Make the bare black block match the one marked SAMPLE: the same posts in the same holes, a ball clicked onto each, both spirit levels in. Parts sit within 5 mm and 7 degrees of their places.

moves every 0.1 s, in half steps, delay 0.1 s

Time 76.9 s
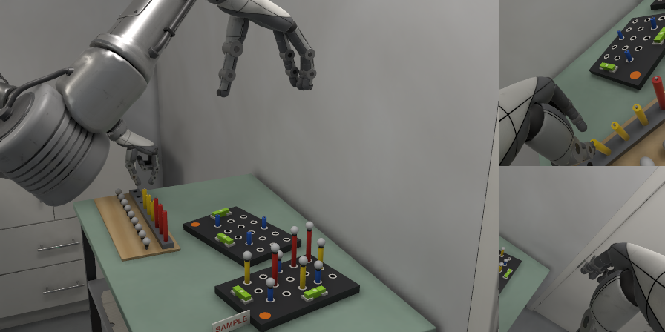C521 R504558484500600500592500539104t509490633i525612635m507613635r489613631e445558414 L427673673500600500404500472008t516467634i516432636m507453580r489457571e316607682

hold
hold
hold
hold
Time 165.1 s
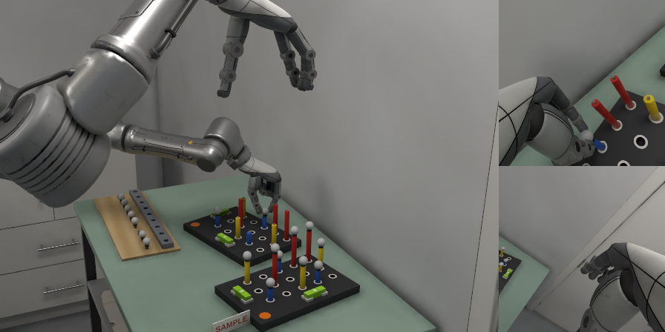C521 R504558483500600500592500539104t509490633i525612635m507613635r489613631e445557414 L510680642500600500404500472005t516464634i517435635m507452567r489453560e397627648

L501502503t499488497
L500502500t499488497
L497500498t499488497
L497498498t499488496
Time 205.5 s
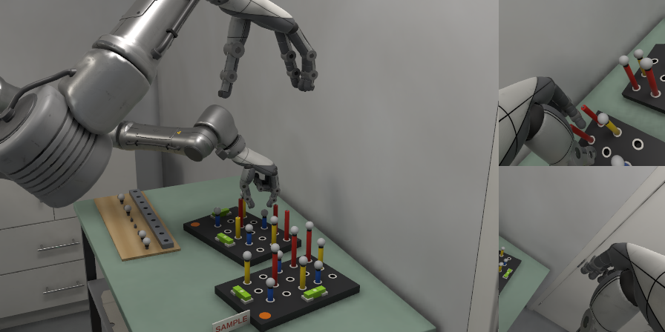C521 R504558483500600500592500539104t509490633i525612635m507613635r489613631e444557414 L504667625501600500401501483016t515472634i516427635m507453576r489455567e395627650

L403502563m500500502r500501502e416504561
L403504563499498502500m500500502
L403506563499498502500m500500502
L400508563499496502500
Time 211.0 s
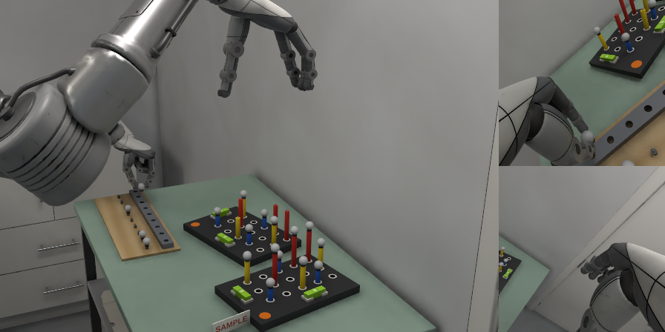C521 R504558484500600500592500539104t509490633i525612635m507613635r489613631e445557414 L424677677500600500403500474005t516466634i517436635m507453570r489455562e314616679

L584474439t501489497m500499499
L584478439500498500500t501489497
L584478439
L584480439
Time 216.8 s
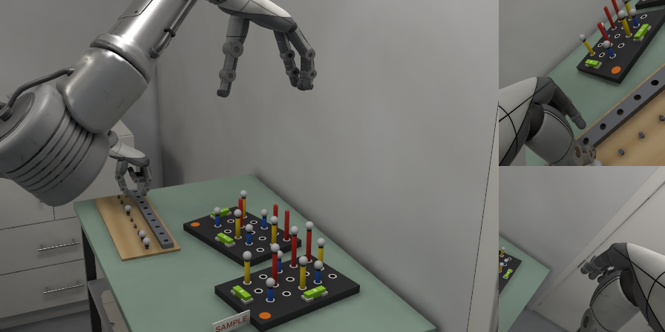C521 R504558484500600500592500539104t509490633i525612635m507613635r489613631e445558414 L422678665501600500403500475014t515471634i516427635m507454580r489457571e310619677

L477522511
L492514505
hold
hold
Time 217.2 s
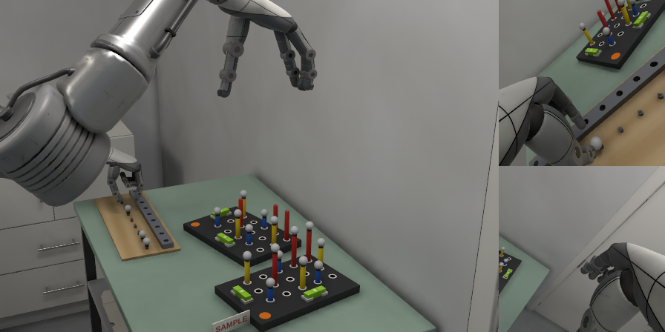C521 R504558484500600500592500539104t509490633i525612635m507613635r489613631e445558414 L415683668500600499403500474014t515471634i516427635m507454580r489457571e304617676

L497498498
L497498498500502500500
hold
L498506499
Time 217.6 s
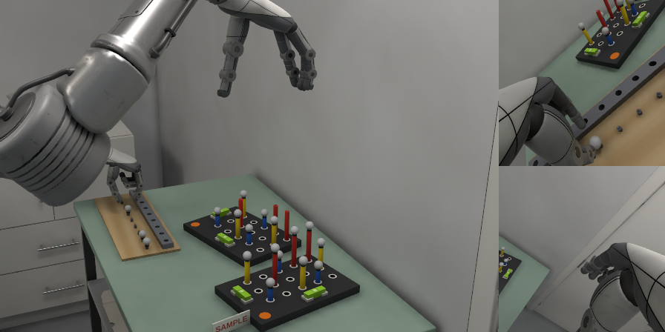C521 R504558484500600500592500539104t509490633i525612635m507613635r489613631e445558414 L415683668500600499403500475014t515471634i516427635m507454580r489457571e304617676

L498522499
L498532499
L498528499
L498518499
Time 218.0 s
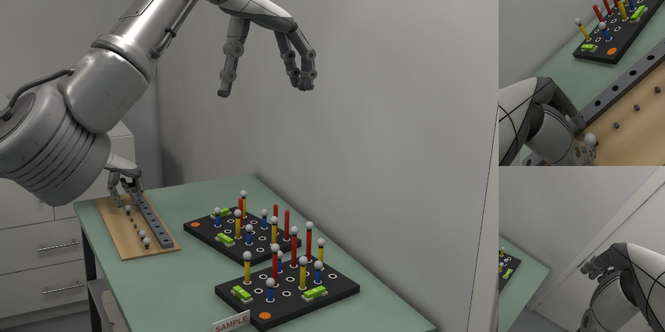C521 R504558484500600500592500539104t509490633i525612635m507613635r489613631e445558414 L415688668500600499403500475014t515471634i516427635m507454580r489457571e304620674

hold
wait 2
Lt500498500i500502500
Lt500497500i500504500
Lt500497500
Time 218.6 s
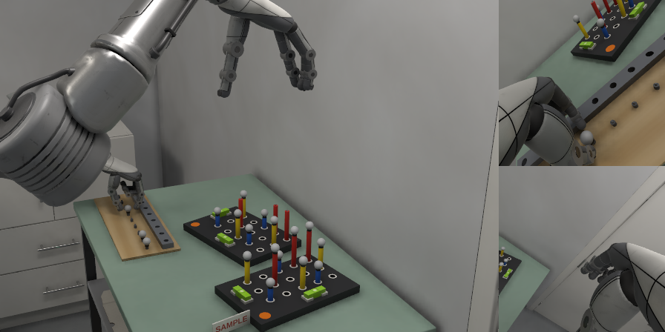C521 R504558484500600500592500539104t509490633i525612635m507613635r489613631e445558414 L415690668500600499403500475014t515471634i516427635m507454580r489457571e304622674

Lt500497500i500504500
Lt500497500i500504500
Li500504500
Lt500497500i500505500
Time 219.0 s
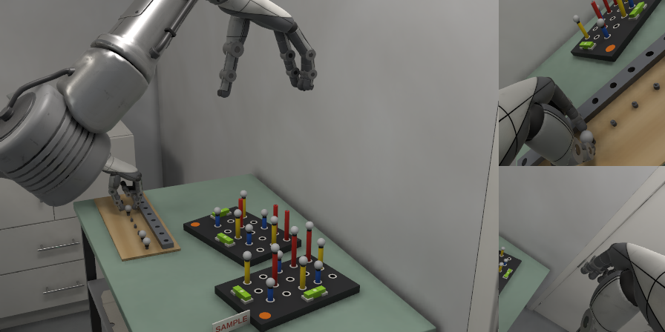C521 R504558484500600500592500539104t509490633i525612635m507613635r489613631e445558414 L415690668500600499403500475008t516467634i517432635m507453580r489457571e304622674

Lt500501500i500501500
Lt500496499i501505498m500500499
Lt501491498i502509497m500500497r500500497
Lt501488497i502510497m500500496
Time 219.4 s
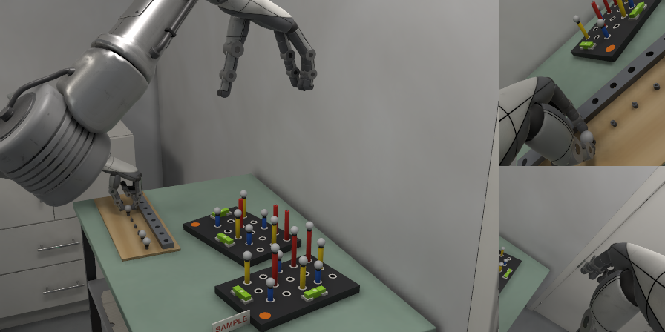C521 R504558484500600500592500539104t509490633i525612635m507613635r489613631e445558414 L415690668500600499403500475007t516467634i517435635m507453580r489457571e304622674

Lt501488497r500500497
L498490499t501488497i501510497m500500497r500500497
L501472498t501488497i501511497m500500497r500500497e509478512
L520456494t501488497m500500497r500500497
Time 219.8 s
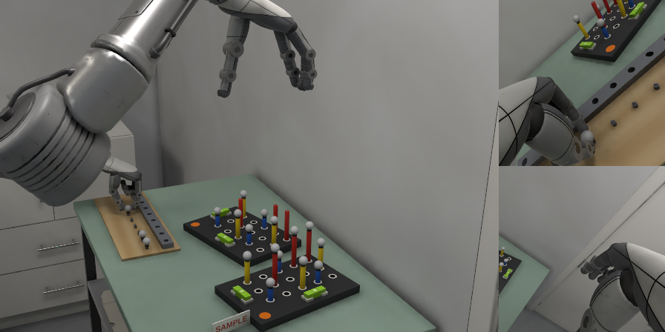C521 R504558484500600500592500539104t509490633i525612635m507613635r489613631e445558414 L415689668500600499403500475004t516465634i517436635m507453576r489457567e304621674

L549444485500498500500t501489496m500500497r500499497
L574442475t501489496m500500497r500499497
L588446472
L594452469t501489497i502511496m500500497r500499498
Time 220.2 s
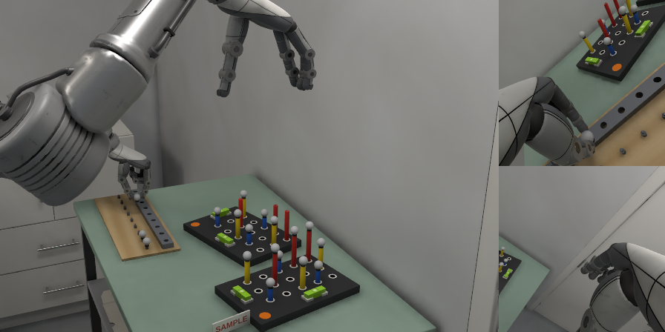C521 R504558484500600500592500539104t509490633i525612635m507613635r489613631e445558414 L425679665500600500403500474004t516465634i517436636m507453572r489456563e313620677

L597456468500498500500
L597460468
L597462468t501488497m500499498r500499499
L597466468
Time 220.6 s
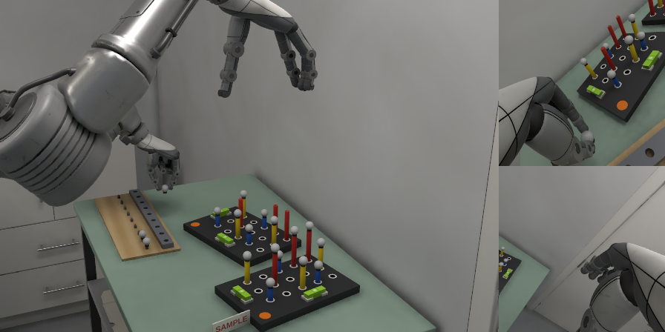C521 R504558484500600500592500539104t509490633i525612635m507613635r489613631e445558414 L443671660500600499404499473005t516465634i517436635m507453570r489455561e336624677

L597468468500498500500
L600472467
L600474467501498498500
L600476467
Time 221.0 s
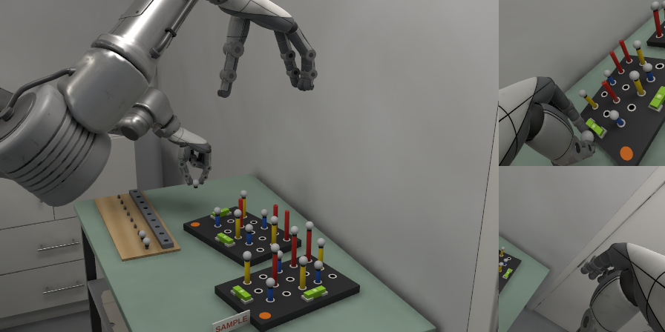C521 R504558484500600500592500539104t509490633i525612635m507613635r489613631e445557414 L467663652499600499404499473005t516465634i517436635m507452568r489454561e359626672

L599478469
L588488472
L567498478
L542508486e542496474
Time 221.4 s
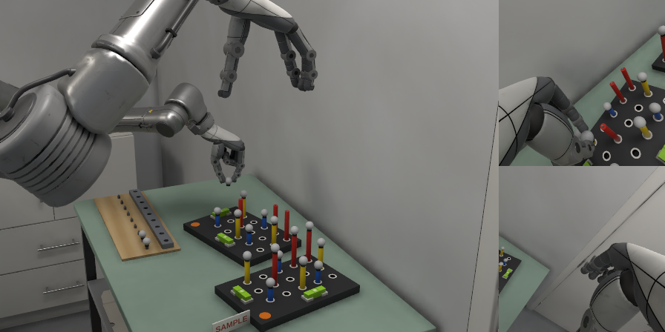C521 R504558483500600500592500539104t509490633i525612635m507613635r489613631e445557414 L488660645499600499404498472005t516465634i517436635m507452568r489454561e380624663

L516518496e515502488
L501518503
L495510501
L495502501501498498500
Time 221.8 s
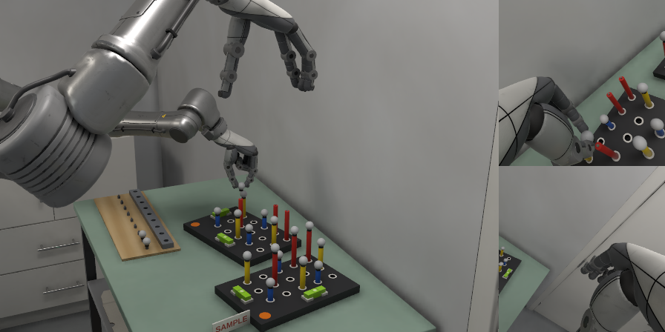C521 R504558483500600500592500539104t509490633i525612635m507613635r489613631e444557414 L495663643499600499404499472005t516465634i517436635m507452568r489454561e385624660

L497500501
hold
L497504501
L496514502
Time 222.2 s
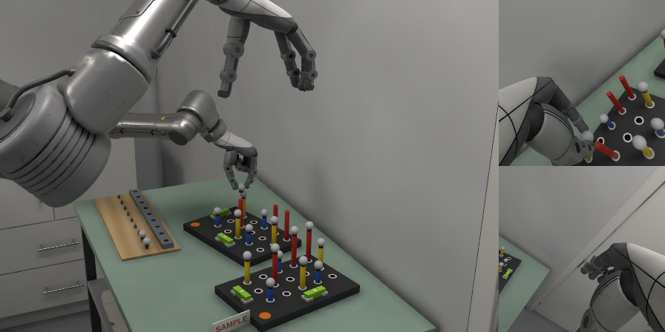C521 R504558483500600500592500539104t509490633i525612635m507613635r489613631e444557413 L495663643500600500404500471005t516465634i517436635m507452568r489454561e385625660

L496518502
L498516503
L496512502
L497510501
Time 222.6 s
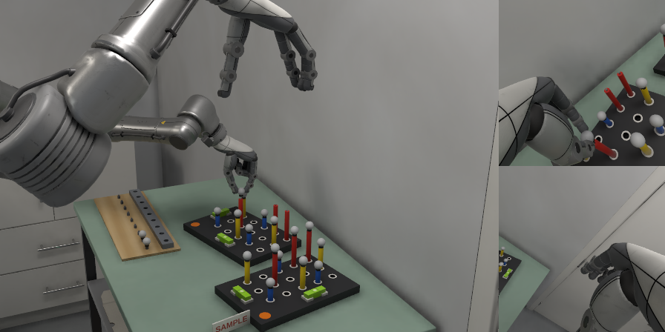C521 R504558483500600500592500539104t509490633i525612635m507613635r489613631e445557414 L494666643500600500404500471005t516465634i517436635m507452568r489454561e384626659

L497508501
L497506501
L497506501
L497506501
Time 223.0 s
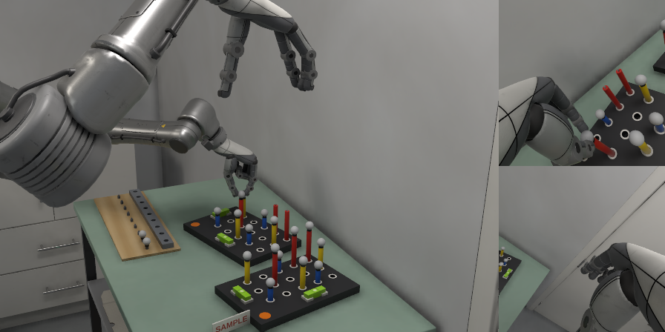C521 R504558483500600500592500539104t509490633i525612635m507613635r489613631e445557414 L495668643500600500404500471005t516465634i517436635m507452568r489454561e384627659

L496506502
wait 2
L497506501
hold
Lt501494498i501505498
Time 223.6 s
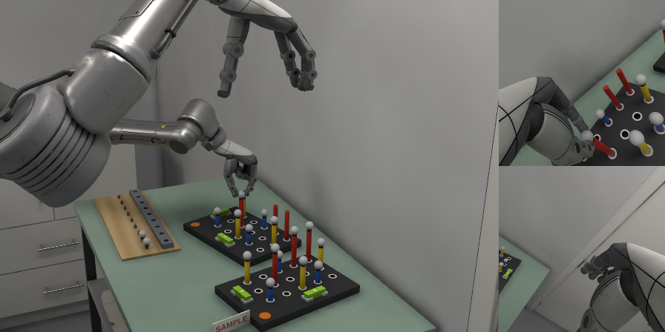C521 R504558483500600500592500539104t509490633i525612635m507613635r489613631e445557414 L495668643500600500404500471005t516465634i517436635m507452568r489454561e384627659

Lt500501500i500501500
L496504502i500499500
L496502502t500501500
L497498501i500499500
Lt500501500
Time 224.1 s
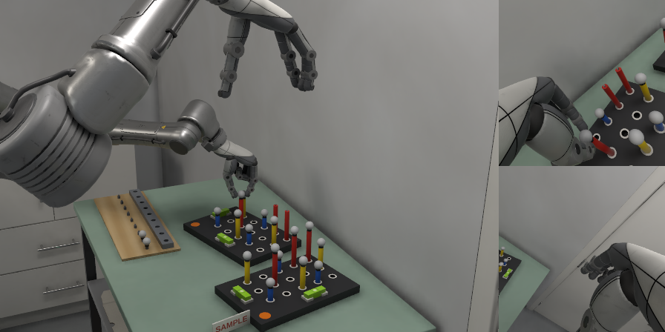C521 R504558484500600500592500539104t509490633i525612635m507613635r489613631e445558414 L495669643500600500404500471008t516467634i517434635m507452568r489454561e384627659

L496484500t499504500i499495500m500500501r500500501
L496470500t499505500i499494500m500502504r500502505
L493462500t499503500i499495500m500501508r500503507
L484464500i500498500m500501505r500502507
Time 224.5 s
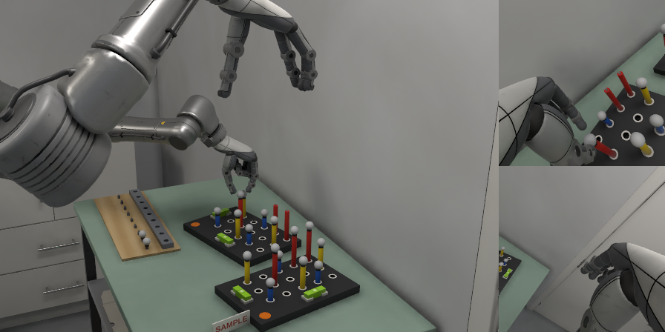C521 R504558483500600500592500539104t509490633i525612635m507613635r489613631e444557414 L494665643500600500404500471014t515471634i516428636m507453570r489455564e384626659

L462474493m500500503r500500505
L432488484i500501500m500500502r500500504
L410500482500502500500e437514530
L396510479m500500502
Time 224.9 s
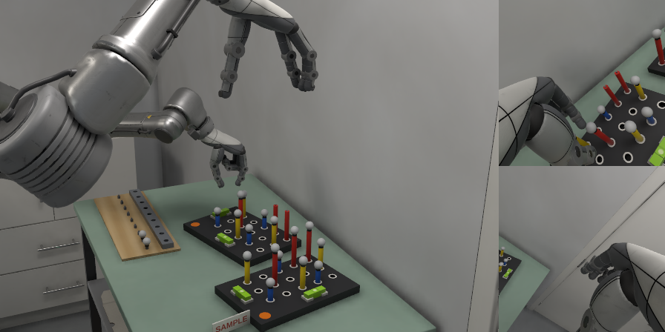C521 R504558483500600500592500539104t509490633i525612635m507613635r489613631e445557414 L487661641500600500404500471015t515471634i517427636m507454575r489456570e379626663

L392516476499502502500m500500502
L394522475m500500502
L396526474499502502500m500500502
L395530476m499500502
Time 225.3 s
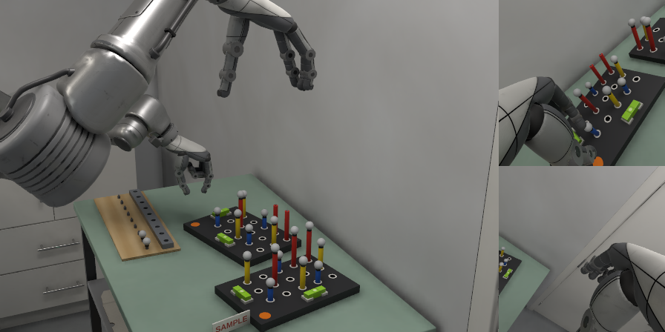C521 R504558484500600500592500539104t509490633i525612635m507613635r489613631e445558414 L465664636501600500404501472015t515471634i516428636m507454577r489457571e362631668

L397536477498502503500m499499502e417514510
L399540478
L406548478499502502500m500499501
L418554480
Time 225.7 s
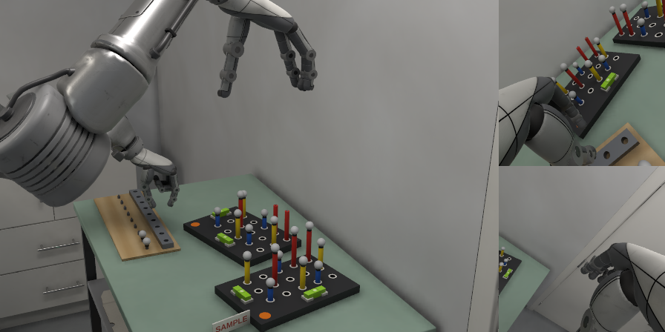C521 R504558484500600500592500539104t509490633i525612635m507613635r489613631e445557414 L441672631500600500404500474015t515471634i516428636m506453580r489457571e343635670

L443552486499502502500
L469542493
L489528498
hold
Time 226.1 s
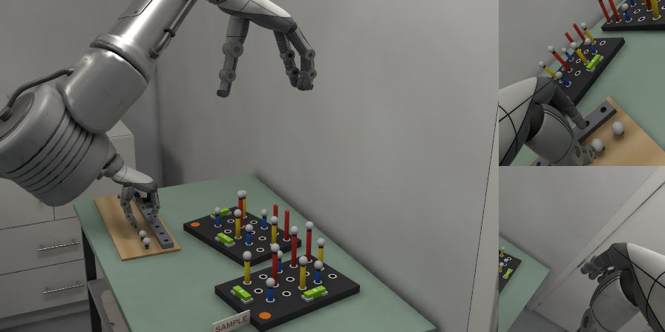C521 R504558484500600500592500539104t509490633i525612635m507613635r489613631e445558414 L431682628500600500403500475015t515471634i516428636m507453580r489457571e331639667

hold
hold
hold
L495516501
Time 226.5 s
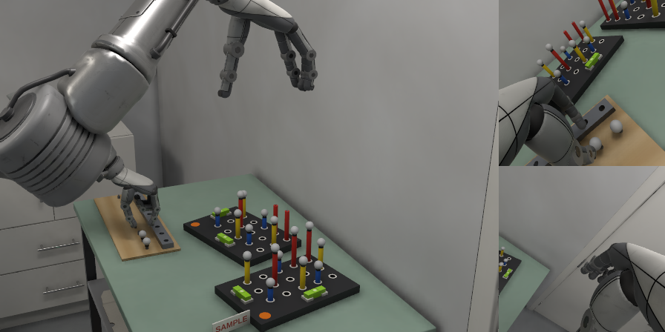C521 R504558484500600500592500539104t509490633i525612635m507613635r489613631e445558414 L432683628500600500403500475015t515471634i516428636m507453580r489457571e330640667

L495534501
L496534500
L497522501
L497512501
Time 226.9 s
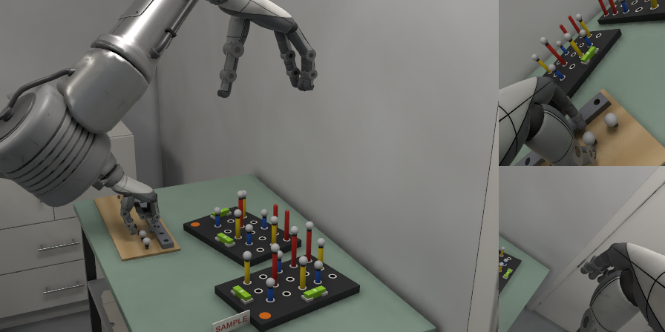C521 R504558484500600500592500539104t509490633i525612635m507613635r489613631e445558414 L431689628499600499403499475015t515471634i516428636m507453580r489457571e329642665

hold
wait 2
Lt501497500i500504500
Lt501495500i500506500
Li500506500
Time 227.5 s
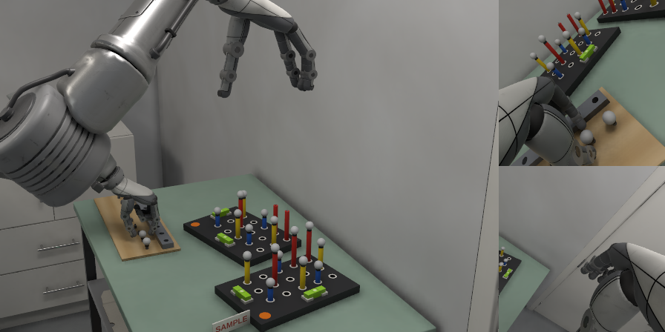C521 R504558484500600500592500539104t509490633i525612635m507613635r489613631e445558414 L431690628500600499403499475014t515471634i517428636m507453580r489457571e328643665

Lt501496500i501506500
Lt501496500i501506500
Li500501499
Lt500497499i500506498
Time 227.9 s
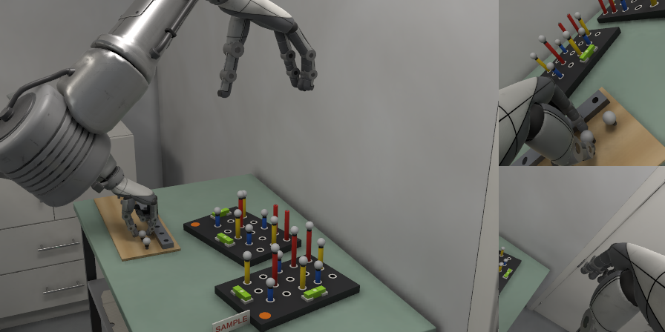C521 R504558484500600500592500539104t509490633i525612635m507613635r489613631e445558414 L431690628500600499403499475007t516466634i517434636m507453580r489457571e328643665

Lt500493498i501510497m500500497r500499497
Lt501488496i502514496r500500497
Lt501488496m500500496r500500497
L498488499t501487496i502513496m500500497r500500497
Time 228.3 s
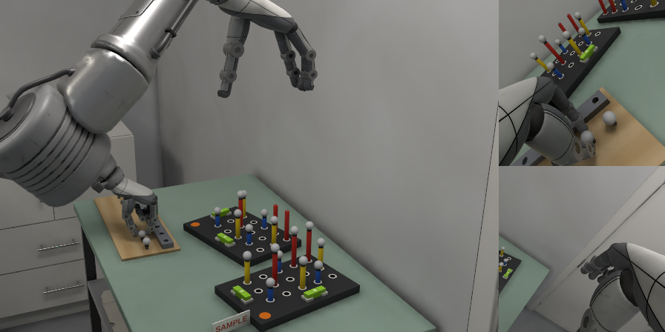C521 R504558484500600500592500539104t509490633i525612635m507613635r489613631e445558414 L431690628500600500403500475005t516466634i517436636m507453578r489456569e328643665

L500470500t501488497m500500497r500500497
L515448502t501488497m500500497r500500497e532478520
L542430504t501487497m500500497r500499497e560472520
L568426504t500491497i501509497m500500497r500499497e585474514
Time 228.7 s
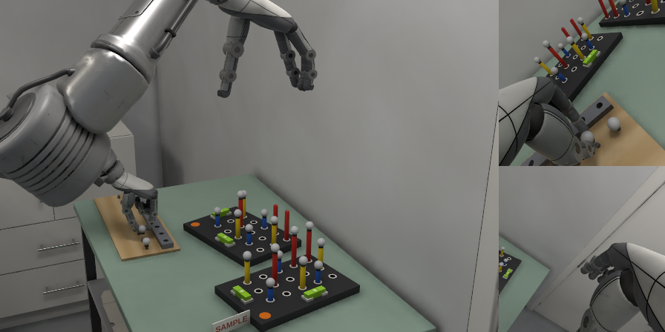C521 R504558484500600500592500539104t509490633i525612635m507613635r489613631e445558414 L432684628500600500403500475000t517462633i518441634m507452574r489456565e331641667

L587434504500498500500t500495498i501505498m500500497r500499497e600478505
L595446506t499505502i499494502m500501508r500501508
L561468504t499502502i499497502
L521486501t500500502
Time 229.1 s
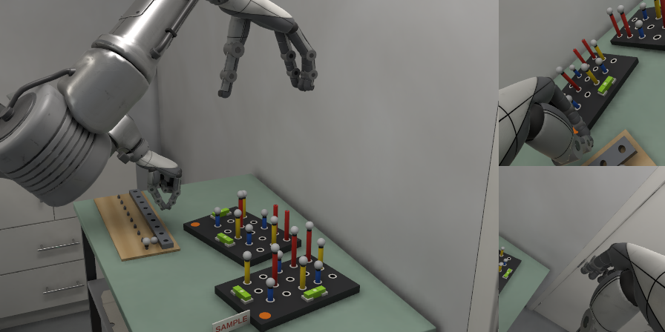C521 R504558484500600500592500539104t509490633i525612635m507613635r489613631e445557414 L450671629499600500404499474000t517458633i518445633m507453573r489456564e350636668

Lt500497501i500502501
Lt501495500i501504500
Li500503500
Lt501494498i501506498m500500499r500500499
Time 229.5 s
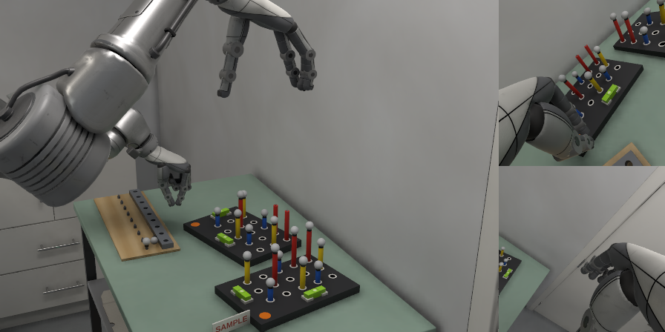C521 R504558483500600500592500539104t509490633i525612635m507613635r489613631e445557414 L453669629500600500403500474000t517458635i518442636m507453580r489457571e353635668

Lt501491497i501509497m500500497r500500497
L494498499503510499500t500494498i501505498m500500498r500500498
L484496495508522498500t499504500i500494500m500499500r500499500
L478498494512530496500t498513500i499484500m500500502r500500502
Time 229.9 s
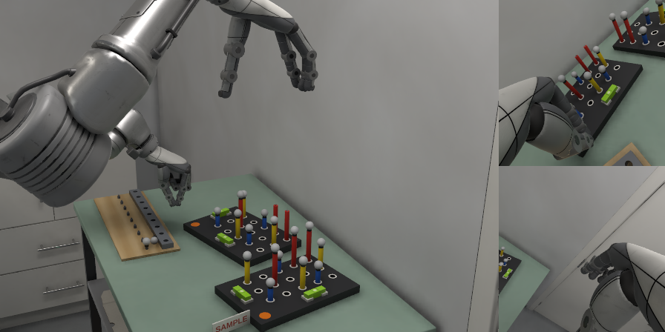C521 R504558484500600500592500539104t509490633i525612635m507613635r489613631e445557414 L453669629500600500403500475000t517456634i518444636m507453578r489456569e353635668

L478506494512532496500t497515500i498484500m500500502
L478512494512534496500
L481516493512534496500i499495500
L481516493510534495500
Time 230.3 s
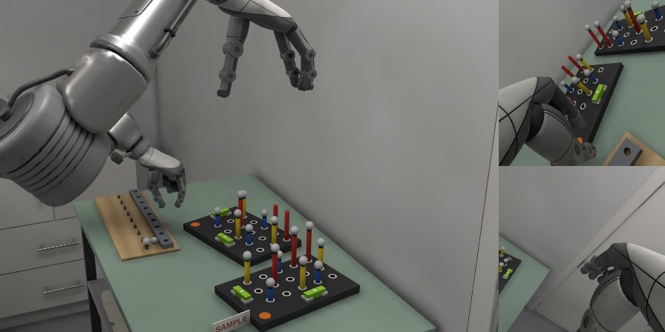C521 R504558483500600500592500539104t509490633i525612635m507613635r489613631e445557414 L449670628503600508400503496011t515469634i517430635m507453580r489456571e348632671

L478516494510534495500
L480516495512534496500
L481516493512534496500
L483518494512532496500
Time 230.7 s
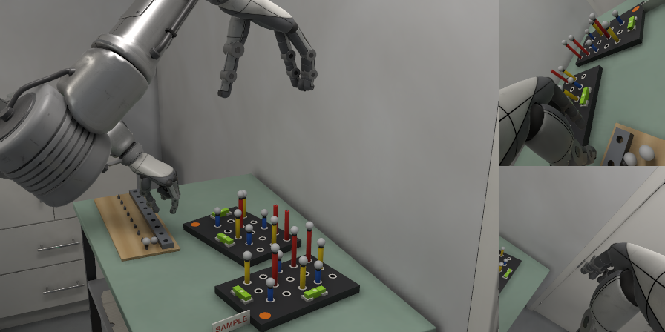C521 R504558484500600500592500539104t509490633i525612635m507613635r489613631e445557414 L445674627510598517403506525016t515472634i516427636m507453580r489457571e342629674

L482518496512532496500
L482518496511534497500
L480518495511534497500
L483518494512534496500
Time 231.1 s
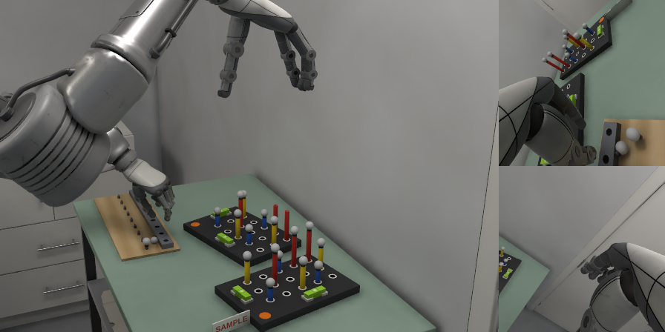C521 R504558484500600500592500539104t509490633i525612635m507613635r489613631e445557414 L443677626517596522411505546016t515472634i516427636m507453580r489457571e339625676

L484520495512534496500
L486520496511534497500
L485522498509532496500
L488522500508524495500
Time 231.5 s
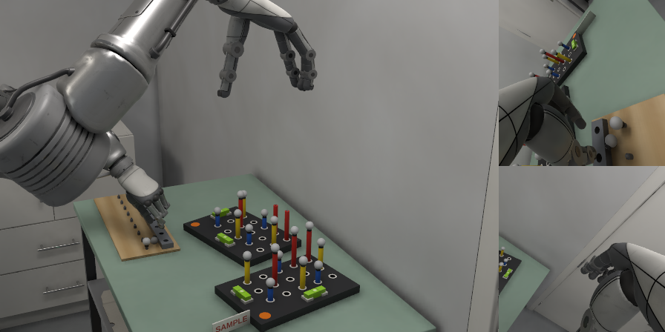C521 R504558484500600500592500539104t509490633i525612635m507613635r489613631e445557414 L440681625526593525426502567016t515472634i516427636m507453580r489457571e338621679

L496520500504514498500
L498514499502506501500
hold
hold
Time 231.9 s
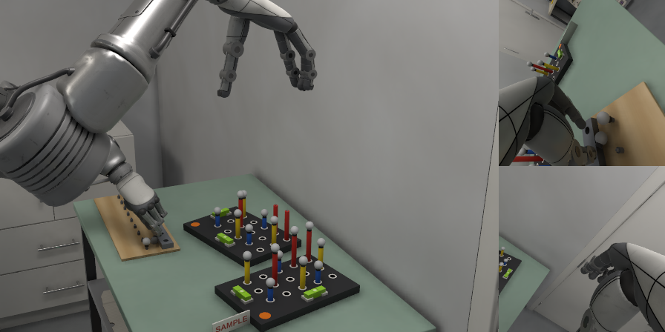C521 R504558484500600500592500539104t509490633i525612635m507613635r489613631e445557414 L439686625532591526437500578016t515472634i516427636m507453580r489456571e338619679

hold
L496516500
L494532499
L494532499
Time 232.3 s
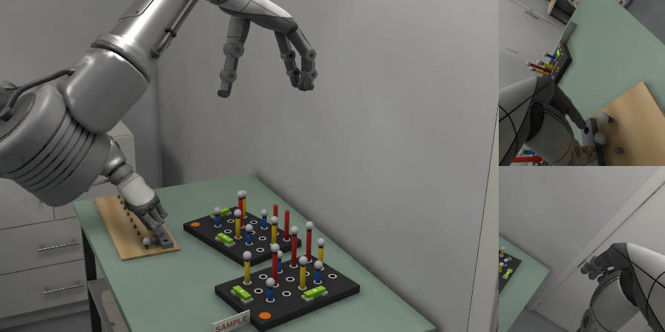C521 R504558484500600500592500539104t509490633i525612635m507613635r489613631e445557414 L439688625531592526437500578016t515472634i516427636m507453580r489457571e338620679

L496522500
L495518504
Li500497501
Li500497501
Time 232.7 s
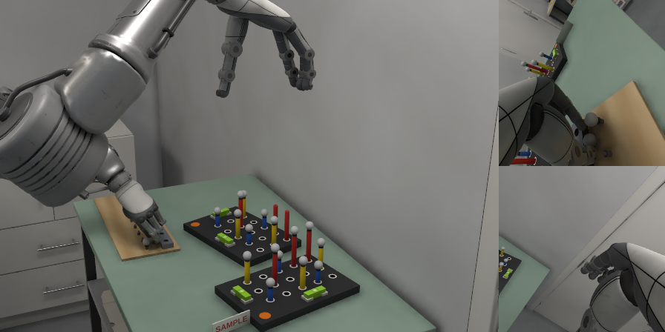C521 R503558483500600500592500539104t509490633i525612635m507613635r489613631e445557414 L438692624532591525437500578015t515472634i516429635m507453580r489457571e336623677

hold
hold
hold
hold
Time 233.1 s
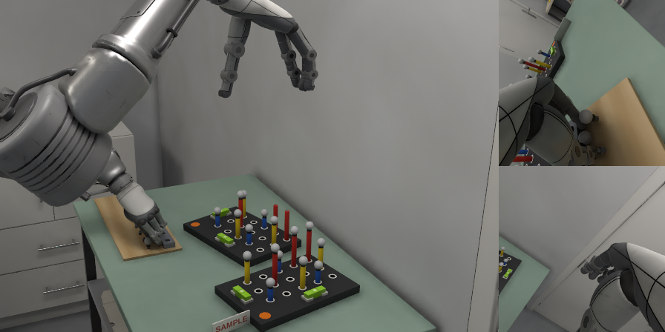C521 R504558484500600500592500539104t509490633i525612635m507613635r489613631e445557414 L438693625531592525437500578016t515472634i517427636m507453580r489457571e337624677

L498498499i500500499
hold
Li500501500
hold
